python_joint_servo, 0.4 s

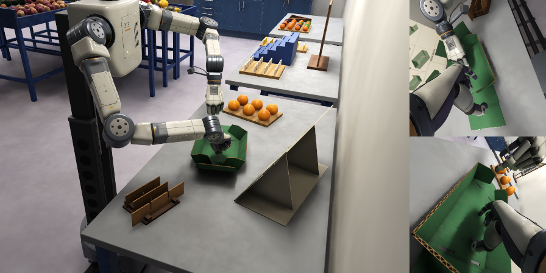R joints 32 32 -47 83 77 -60 -75, 529 -112 863, 22 6 -97, -8 100 4, 40, tips 10 11 118, 15 88 122, 6 44 74, -10 40 66, -22 39 60. L joints 74 37 -98 108 73 -53 -2, 447 57 961, -5 21 -98, -25 95 21, 46, tips 14 -5 121, 15 -89 122, 6 -44 75, -10 -40 66, -21 -39 60. Torso joints 828. Base. Camera 700 -1262 1624, -17 85 -50, 97 22 4
right.servo_j([0.558, 0.551, -0.820, 1.443, 1.336, -1.047, -1.307])
right.gripper.move(0.040)
right.move_thumb(0.010, 0.011, 0.118)
right.move_index(0.015, 0.088, 0.122)
right.move_middle(0.006, 0.044, 0.074)
right.move_ring(-0.010, 0.040, 0.066)
right.move_little(-0.022, 0.039, 0.060)
left.servo_j([1.289, 0.644, -1.706, 1.879, 1.268, -0.922, -0.037])
left.gripper.move(0.046)
left.move_thumb(0.014, -0.005, 0.121)
left.move_index(0.015, -0.089, 0.122)
left.move_middle(0.006, -0.044, 0.075)
left.move_ring(-0.010, -0.040, 0.066)
left.move_little(-0.021, -0.039, 0.060)
torso.move(0.828)
base.move(0.000, 0.000, 0.000)

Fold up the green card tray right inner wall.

right.servo_j([0.564, 0.534, -0.844, 1.414, 1.298, -1.049, -1.294])
right.gripper.move(0.043)
right.move_thumb(0.012, 0.010, 0.118)
right.move_index(0.017, 0.092, 0.124)
right.move_little(-0.021, 0.039, 0.060)
left.servo_j([1.273, 0.703, -1.692, 1.854, 1.349, -0.869, -0.191])
left.gripper.move(0.036)
left.move_thumb(0.015, -0.011, 0.112)
left.move_index(0.016, -0.079, 0.107)
left.move_middle(0.006, -0.043, 0.075)
left.move_ring(-0.010, -0.041, 0.066)
torso.move(0.827)
